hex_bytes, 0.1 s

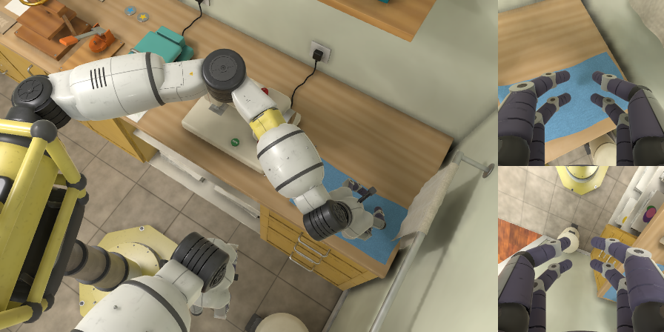R -108 1048 109, 0 100 0, 16 0 99, 44, tips 29 -35 234, 29 35 234, -29 35 234, -29 -35 234. L 351 1213 360, 53 78 34, 54 -1 -84, 48, tips 29 37 234, 29 -37 234, -29 -37 235, -29 37 235. Camera 2112, -2 92 39, 100 2 0

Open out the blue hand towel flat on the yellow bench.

800801800800800800C788008008008008008008008008008008008007D87B07A4827749791D078008008008008008008008008008007EA7FE
